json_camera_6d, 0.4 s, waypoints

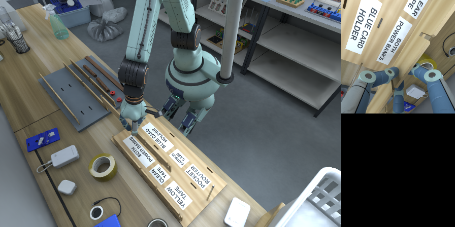R -142 59 777, -14 71 69, -72 40 -56, 10, tips 0 -6 145, 14 9 148, -14 9 147. Base. Camera 810, 0 -63 -78
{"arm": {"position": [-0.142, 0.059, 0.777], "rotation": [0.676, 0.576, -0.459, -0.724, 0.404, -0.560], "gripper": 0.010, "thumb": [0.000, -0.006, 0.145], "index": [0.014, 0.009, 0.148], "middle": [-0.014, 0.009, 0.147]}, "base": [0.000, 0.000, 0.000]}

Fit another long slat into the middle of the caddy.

{"arm": {"position": [-0.063, 0.120, 0.763], "rotation": [0.672, 0.576, -0.466, -0.729, 0.403, -0.553], "gripper": 0.000, "thumb": [0.000, 0.009, 0.136], "index": [0.010, -0.003, 0.144], "middle": [-0.009, -0.002, 0.143]}, "base": [0.000, 0.000, 0.000]}
